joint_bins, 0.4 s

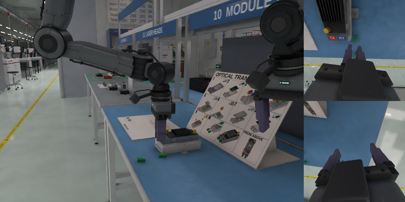R joints -28 34 -6 130 -63 -70 88, 256 -260 195, 26 -3 -97, 3 -100 4, 94. L joints -16 19 -32 104 -35 -79 42, 230 116 73, 0 1 -100, -46 -89 -1, 17. Torso joints 659. Base. Camera -209 -427 341, 58 78 -21, 80 -60 0

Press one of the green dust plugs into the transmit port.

127 129 127 128 130 128 127 255 140 140 103 109 147 148 130 47 128 128 128 128
